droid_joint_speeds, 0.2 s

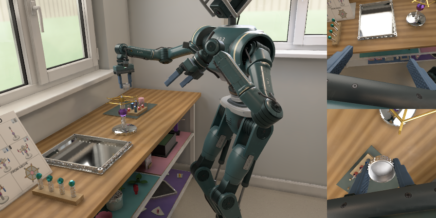R joints 52 56 -39 86 -106 105 -84, 483 -389 216, -2 9 -100, 97 23 0, 46. L joints 28 52 -3 144 -109 91 -1, 388 194 356, 59 -43 -68, -76 -60 -27, 110. Torso joints 434. Base. Camera 792 1293 660, -29 -90 -33, -95 31 -3

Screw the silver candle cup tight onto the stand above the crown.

[0.33, -0.13, -0.31, -0.10, 0.06, 0.03, -0.57, 0.67, 0.02, 0.00, -0.01, -0.01, 0.01, 0.01, 0.01, 0.00, -0.003, 0.000, 0.000, 0.00]
